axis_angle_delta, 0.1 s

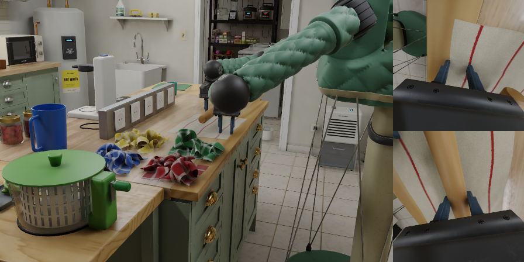R 645 -13 959, 0 0 -100, 100 -1 0, 39. L 532 134 923, 0 0 -100, 100 0 0, 40. Base. Camera 139 1725 1400, 30 -91 -28, -95 -32 2

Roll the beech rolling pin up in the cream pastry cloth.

right position: -1.3 1.8 -0.6; rotation: 0.92 0.39 0.07 0.2; gripper: 2.9
left position: 0.0 0.0 -0.1; rotation: 0.88 0.45 0.15 0.1
base: 0.0 0.0 0.0
